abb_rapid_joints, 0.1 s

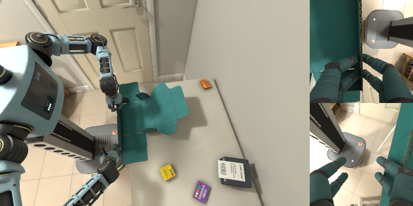R joints 78 77 -117 121 108 -49 3, 284 -195 831, -23 54 -81, 92 38 0, 58, tips 18 -37 131, 19 38 131, -19 37 131, -19 -37 131. L joints 57 32 -81 117 66 -95 82, 330 60 862, -9 0 -100, -100 0 9, 0, tips 19 5 130, 19 -7 130, -19 -6 130, -19 7 130. Torso joints 717. Base. Camera 546 -388 1659, 1 48 -88, 99 -13 -6
T_ROB_R: MoveAbsJ [78.5,76.9,-117.2,120.8,108.5,-49.0,2.8], vmax, fine, tool0;
T_ROB_R: g_MoveTo 58.3;
T_ROB_R: Set_thumb [18.3,-36.9,131.5];
T_ROB_R: Set_index [18.6,37.6,131.0];
T_ROB_R: Set_middle [-18.6,36.7,131.1];
T_ROB_R: Set_ring [-18.6,-36.6,130.7];
T_ROB_L: MoveAbsJ [57.0,32.0,-81.2,117.0,65.9,-94.8,82.4], vmax, fine, tool0;
T_ROB_L: g_MoveTo 0.0;
T_ROB_L: Set_thumb [18.7,5.5,130.1];
T_ROB_L: Set_index [18.6,-7.1,130.4];
T_ROB_L: Set_middle [-18.6,-6.0,129.9];
T_ROB_L: Set_ring [-18.6,6.6,130.1];
Set_torso [716.8];
Set_base [0.0,0.0,0.0];

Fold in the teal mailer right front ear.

T_ROB_R: MoveAbsJ [80.5,69.9,-117.4,116.8,109.4,-44.5,11.5], vmax, fine, tool0;
T_ROB_R: g_MoveTo 57.7;
T_ROB_R: Set_index [18.6,37.0,131.0];
T_ROB_R: Set_middle [-18.6,36.4,131.1];
T_ROB_R: Set_ring [-18.6,-36.9,131.3];
T_ROB_L: MoveAbsJ [56.9,32.0,-81.3,116.9,65.8,-94.6,82.1], vmax, fine, tool0;
T_ROB_L: Set_thumb [17.8,-15.5,118.1];
T_ROB_L: Set_index [18.6,24.1,109.0];
T_ROB_L: Set_middle [-18.6,22.1,110.9];
T_ROB_L: Set_ring [-17.6,-23.4,109.1];
Set_base [0.2,0.0,0.0];
